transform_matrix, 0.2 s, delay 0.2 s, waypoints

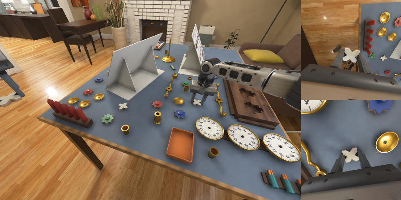R 525 -349 13, 1 0 -100, 44 90 0, 40. L 430 329 235, 0 0 -100, 69 -72 0, 40. Base. Camera 122 -15 442, 73 -13 -67, -18 -98 0
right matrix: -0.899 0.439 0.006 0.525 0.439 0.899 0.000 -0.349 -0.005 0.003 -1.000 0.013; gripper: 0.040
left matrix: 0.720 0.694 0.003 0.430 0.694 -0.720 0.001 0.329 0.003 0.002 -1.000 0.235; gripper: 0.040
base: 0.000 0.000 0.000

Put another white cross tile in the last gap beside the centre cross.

right matrix: -0.899 0.439 0.012 0.525 0.439 0.899 0.000 -0.349 -0.011 0.005 -1.000 0.033; gripper: 0.031
left matrix: 0.721 0.693 0.000 0.429 0.693 -0.721 -0.002 0.330 -0.001 0.002 -1.000 0.235; gripper: 0.030
